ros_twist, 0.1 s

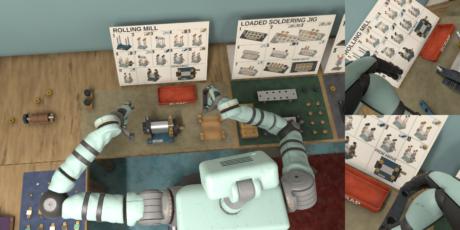R 489 -6 133, 5 35 -94, 99 -12 0, 66, tips 13 0 105, 18 79 106, 4 79 105. L 408 320 211, -1 -1 -100, -94 34 0, 81, tips 13 9 104, 18 -88 105, 3 -88 106. Base. Camera 15 183 1364, 32 -3 -95, -8 -100 1

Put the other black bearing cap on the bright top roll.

right_twist: {linear: {x: -0.102, y: 0.188, z: 0.067}, angular: {x: 0.00, y: 0.02, z: 0.15}}
right_gripper: {position: 0.052}
right_thumb: {thumb_x: 0.000, thumb_y: 0.000, thumb_z: 0.000}
right_index: {index_x: 0.000, index_y: 0.000, index_z: 0.000}
right_middle: {middle_x: 0.000, middle_y: 0.000, middle_z: 0.000}
left_twist: {linear: {x: 0.000, y: 0.000, z: 0.000}, angular: {x: 0.00, y: 0.00, z: 0.00}}
left_gripper: {position: 0.080}
left_thumb: {thumb_x: 0.000, thumb_y: 0.000, thumb_z: 0.000}
left_index: {index_x: 0.000, index_y: 0.000, index_z: 0.000}
left_middle: {middle_x: 0.000, middle_y: 0.000, middle_z: 0.000}
cmd_vel: {linear: {x: 0.000, y: 0.000}, angular: {z: 0.00}}
